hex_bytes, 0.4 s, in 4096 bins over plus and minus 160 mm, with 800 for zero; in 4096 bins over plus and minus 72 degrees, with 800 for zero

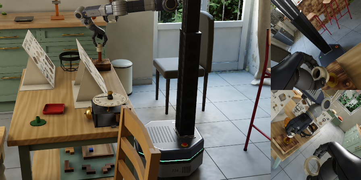R -165 485 2586, 0 100 0, -89 0 -46, 53, tips 15 10 124, 23 78 125, 6 78 125, -10 43 56, -22 42 50. L -233 608 2382, 0 100 1, -98 0 -20, 30, tips 25 -26 123, 23 -72 125, 4 -69 124, -10 -43 56, -22 -42 51. Base. Camera 1576, 0 36 93, 100 -1 0

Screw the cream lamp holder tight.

7FE8048028008008009AF8008008008008008008008008008008008008008008007FE8036C48068007F89F287192584280273981B7DE77381D800800800800800800800800800
